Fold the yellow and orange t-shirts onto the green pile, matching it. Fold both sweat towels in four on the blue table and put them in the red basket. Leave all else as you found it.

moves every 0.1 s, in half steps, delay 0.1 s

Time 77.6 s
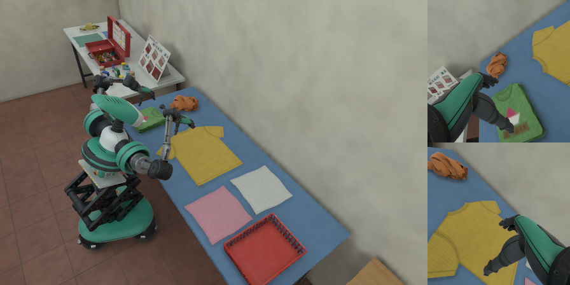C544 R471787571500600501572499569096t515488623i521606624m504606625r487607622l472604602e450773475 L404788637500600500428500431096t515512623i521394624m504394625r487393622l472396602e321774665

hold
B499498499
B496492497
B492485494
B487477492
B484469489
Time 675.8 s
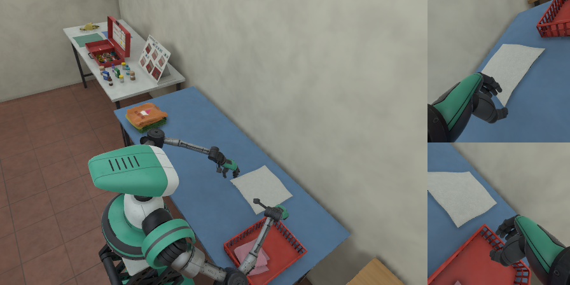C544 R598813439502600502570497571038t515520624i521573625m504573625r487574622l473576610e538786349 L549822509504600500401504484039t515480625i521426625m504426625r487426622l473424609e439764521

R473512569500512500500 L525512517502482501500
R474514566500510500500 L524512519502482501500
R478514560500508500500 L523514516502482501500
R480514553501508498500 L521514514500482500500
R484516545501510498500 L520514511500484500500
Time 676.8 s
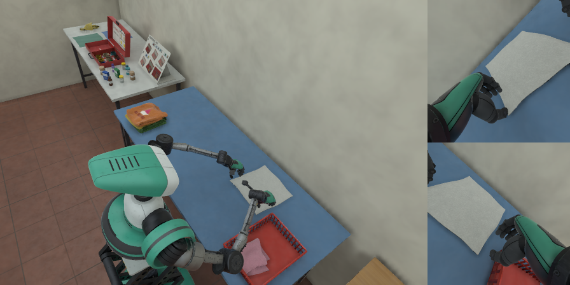C544 R590824463502600502580497560038t515520624i521573625m504573625r487574622l473576610e535791370 L558830516502600501408503460039t515480625i521426625m504426625r487426622l473424609e450768514

R495544519500504500500e494506515 L511520507500494500500
R495546519 L509518506
R500546515500504500500 L509520506500496500500
R499544512 L507520504500496500500
R498528508
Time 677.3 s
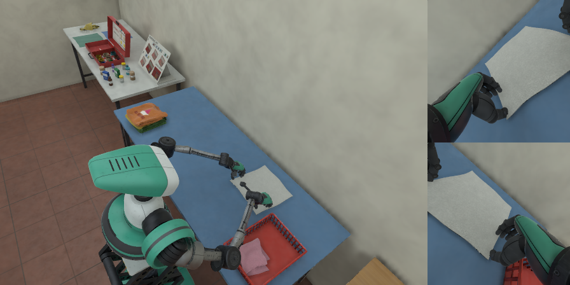C544 R590834467502600501582498558038t515520624i521573625m504573625r487574622l473576610e533793375 L561835518502600501410502457039t515480625i521426625m504426625r487426622l473424609e453770512

L500504500
L500498500
R500498500
R500500500 L500500500
R501506502 L502506501
R501512502 L504512501
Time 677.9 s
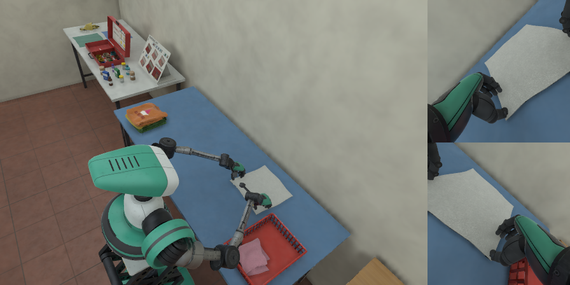C544 R590836467502600501582497558038t515520624i521573625m504573625r487574622l473576610e532793375 L561836518502600501410503457039t515480625i521426625m504426625r487426622l473424609e454771511

R501516502 L505516503501498498500
R499518502501502498500 L505518503
R499518502 L503518503
R501516502 L504516501
hold
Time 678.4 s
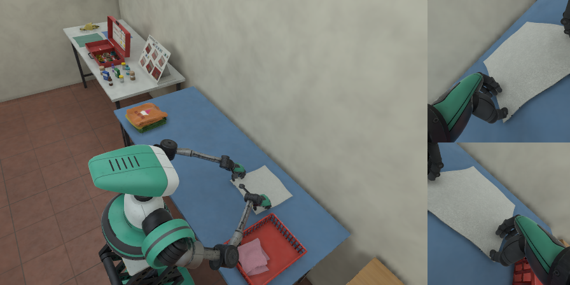C544 R590840468503600502582497557038t515520624i521573625m504573625r487574622l473576610e531794376 L562840518503600501410503456039t515480625i521426625m504426625r487426622l473424609e455773509

hold
hold
hold
R500502500 L499502502
R500506500 L499506502
R500510500 L500508500
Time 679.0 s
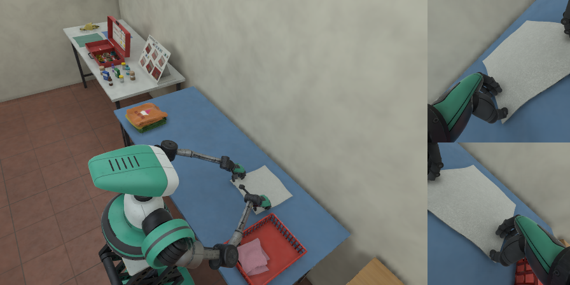C544 R590841468503600502582497557038t515520624i521573625m504573625r487574622l473576610e531794377 L562841519503600501410503456039t515480625i521426625m504426625r487426622l473424609e456773509

R500508500 L501508498
R500508500 L500508500
R500508500 L500510500
R500510500
R500510500 L500510500t501500500
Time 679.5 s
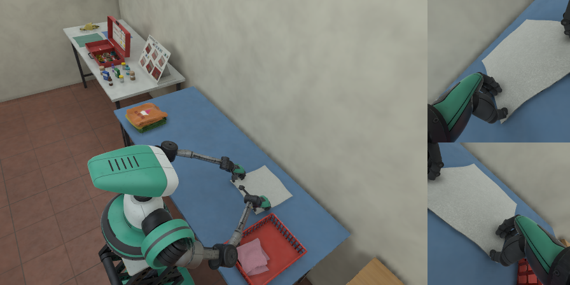C544 R590843468503600502582496557038t514521624i521573625m504573625r487574622l473576610e531794377 L562842519503600501410504456039t514480624i521426625m504427625r487426622l473424609e456774508

R500510500500500500500
hold
Lm500500501
Rt501499501i501500501
hold
Rm499501500
Rt501502500i500496500m500498500r500497500l500499500 Lt501497500i500503500m500503500r500503500l500502500
R502512501t501505500i500493499m500495500r500495500l500497500 L502510501t501495500i500505500m500506500r500506500l500504500
R503510503i500493499r500495500 Ll500504500
R505510503i500494500m500495500r500495500l500496500 L503510503t500495500i500505500m500506500r500506500l500504500
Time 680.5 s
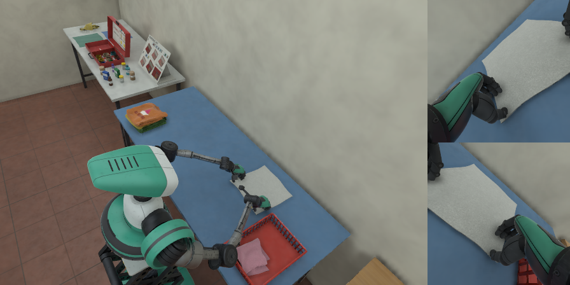C544 R590843468503600502582496557033t515522625i521569625m504570625r487570622l473574610e531794377 L563842519503600502410504456033t515478624i521430625m504431626r487430622l473427609e456774508

R505510503t500505500i500496500m500495500r500495500l500496500 L505510503t500496500i500505500m500506500r500506500l500504500
R506510502t500505500i500495500m500495500r500495500l500496500 L505510503t500496500i500505500m500506500r500506500l500505500
R506510502t500505500i500494500m500495500r500495500l500495500 L505510503t501495500i500505500m500506500r500506500l500505500
R506510502t500506500m500495500r500495500l500495500 Lt501495500i500505500m500506500r500506500l500505500
R506510502t500506500i500494500m500495500r500495500l500495500 L503510503t501495500i500505500m500506500r500506500l500505500
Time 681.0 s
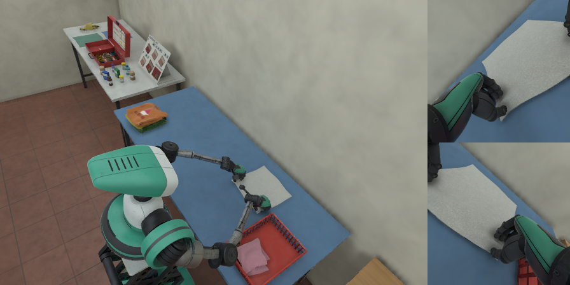C544 R591843469503600502582496557020t515527625i521561626m504562625r487562622l473568610e531794379 L564842519503600501410504456020t514473625i521437625m504439626r487439622l473434609e457774507

R506510502t501506500i500494500m500495500r500495500l500494500 L505510503t500495500i500505500m500506500r500506500l500505500
R506510502t501506499i500494499m500495500r500495500l500494500 L505510503t500494500i500505500m500506500r500506500l500505500
R506510502t500506499i499493499m500495500r500495500l500494500 L503510503t500494500i500505500m500506500r500506499l500505500
R506508502t500505500i500494500m500495500r500494500l500494500 L503510503t501494500i500505500m500506500r500506499l500505500
R506508502t500505500i500495500m500495500r500494500l500494500 L503510503t501494500i500506500m500506500r500505500l500505500
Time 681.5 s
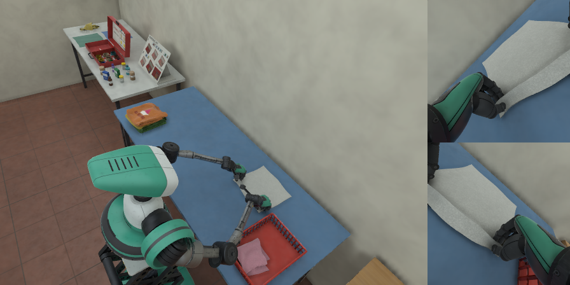C544 R592843470503600502582496557006t515533624i521553626m504555625r487554622l472558610e531793379 L565842519504600502410504456006t514467625i521445626m504448626r487449622l473442609e459774506

R506510502t500501500i500494499m500495500r500494500l500494500 L503512503t501496499i500506499m500505499l500506500
Rm500494500l500494499 L501512504t501497499i500507498m500502499l500506500
Rt500507498i499497499m500499499l500495499 Lt502479493i500510496m500506496l500505500
Rt502522493i498490496m500496497 L499510502t504465486i499517493m501510495
Rt504536485i498482492m501493495 L499510502t506455477i498522489m501512493
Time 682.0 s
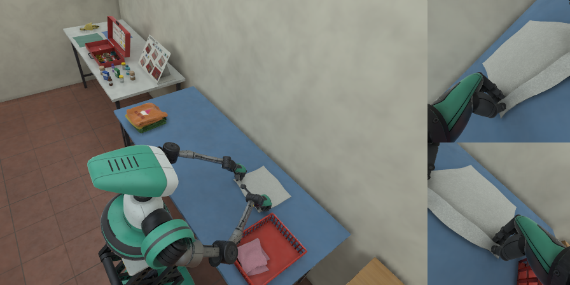C544 R593843470503600502582496557003t514533625i521550626m504551625r487547622l472549609e531793380 L565842520503600501410504456000t514465625i520449626m504451625r487453622l473451610e459774506

Rt506544477i498477488m501489494
R502512499
Ri498477488 Lm500513493
hold
Rm502488494
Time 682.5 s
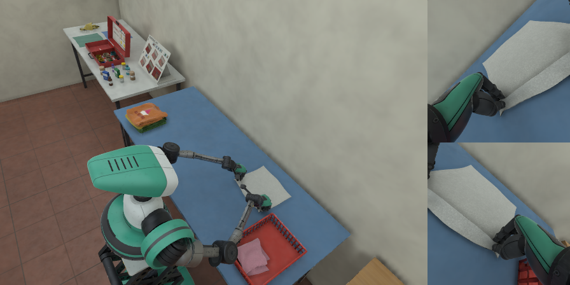C544 R593843470503600502582496557000t515535625i521550625m503551625r487547622l472549609e531793380 L565842520504600501410504456000t515464625i520449626m504451626r487453622l473451610e459774506

Li498523488
L499512502
hold
Rt505542477
R500510500 L499510502
R497504497 L496504499
R493496496 L492496498
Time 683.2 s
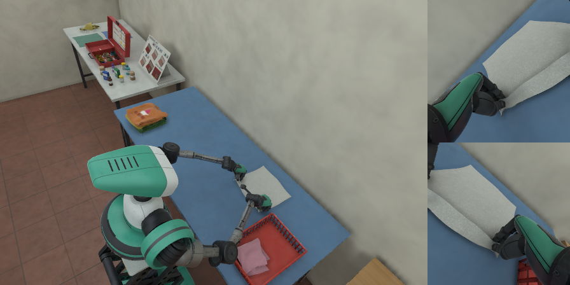C544 R593843470503600502582496557000t515535625i522550625m504552626r487547622l472549609e531793380 L565842520503600501410504456000t515463625i522449626m503452626r487453622l473451610e459774506

R491488494 L488490497
R489480493 L486482496
R489474493 L485476494
R487474493499498502500 L485476494
R489478493 L489482495
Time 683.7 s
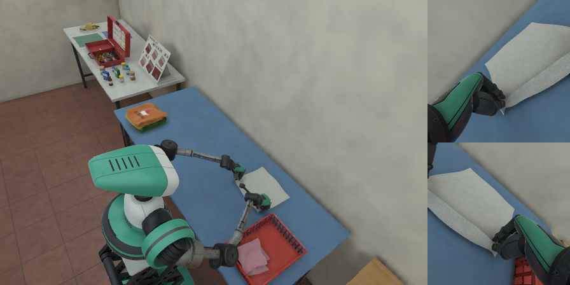C544 R590837468503600502582497557000t515535625i522550625m504552626r487547622l472549609e532794377 L562837518503600502410504456000t515463625i522449626m503452626r487453622l473451610e454772510

R493484496 L493486496
R497492497
hold
L498500499
hold
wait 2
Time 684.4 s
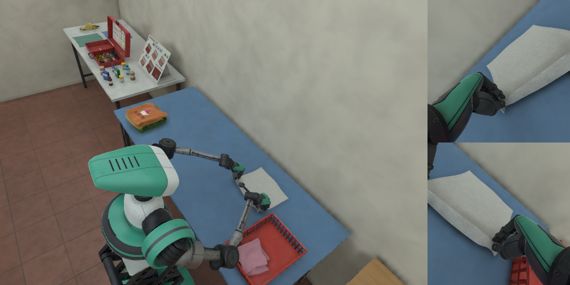C544 R589836468502600502582497558000t515535625i522550625m504552626r487547622l472549609e532794376 L561836518503600501410503456000t515463625i522449626m503452626r487453622l473451610e453772511

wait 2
R489496495 L489498495
R478494488 L476494488
R473494485500498500500 L469492484
R473494485 L469492484
R471494484500498500500 L469494484
R471494486 L467494483
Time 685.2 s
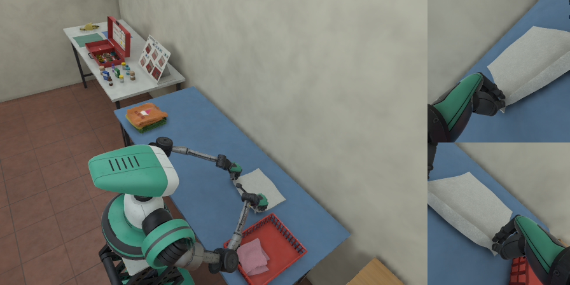C544 R584835465503600502581497558000t515535625i522550625m504552626r487547622l472549609e531796370 L555835515503600502410504456000t515463625i522449626m503452626r487453622l473451610e447772515

R469494484500498500500 L466494481e473492516
R467494483 L464494480499498502500
R466496481500498500500 L462496478
R464498480500498500500 L461498477
R462500478500496500500 L459498477
